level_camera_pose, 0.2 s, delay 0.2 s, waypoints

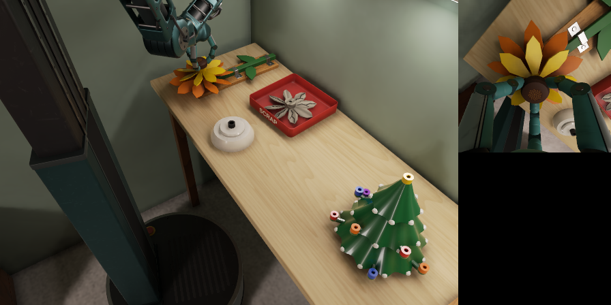R -140 692 1063, 0 100 0, 78 0 -63, 41, tips 0 -29 152, 25 14 152, -25 15 152. Base. Camera 805, -4 73 68, 100 6 0
R465673516500600500578500437041t500500500i500500500m500500500 B500500500

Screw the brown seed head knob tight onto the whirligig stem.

R465673516500600500568500427025t500521490i474486487m527488487
